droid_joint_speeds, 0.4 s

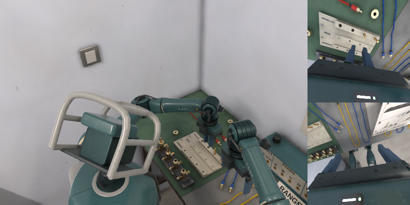R joints 99 22 -74 98 -78 108 -101, 413 -51 267, 0 0 -100, 0 -100 0, 110. L joints 70 44 -64 93 -103 103 -124, 497 241 109, -1 0 -100, 21 -98 0, 22. Torso joints 351. Base. Camera -5 -517 1096, 26 73 -64, 92 -39 -8

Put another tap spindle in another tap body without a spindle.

[0.00, 0.00, 0.00, 0.00, 0.00, 0.00, 0.00, 0.00, -0.01, -0.19, -0.08, -0.32, -0.11, -0.11, -0.15, 0.80, 0.000, 0.000, 0.000, 0.000]
